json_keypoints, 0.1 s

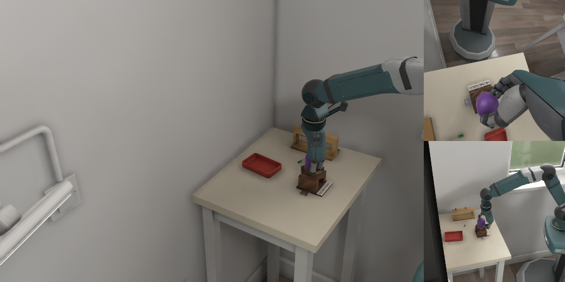R 573 72 107, 48 -37 -80, -62 50 -60, 47, tips 14 12 124, 21 73 125, 4 74 125. Camera -292 991 923, 72 -46 -51, -57 -82 -5
{"arm": {"points": [515.5, 116.5, 202.5, 593.3, 55.3, 127.0, 551.7, 88.3, 86.7], "thumb": [13.6, 11.8, 123.9], "index": [21.4, 73.0, 125.0], "middle": [3.7, 73.9, 125.4]}}

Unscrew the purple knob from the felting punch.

{"arm": {"points": [501.6, 85.4, 201.6, 591.2, 61.4, 121.3, 551.3, 72.3, 90.2], "thumb": [15.3, 18.0, 123.9], "index": [21.2, 69.0, 124.5], "middle": [4.5, 70.1, 124.5]}}
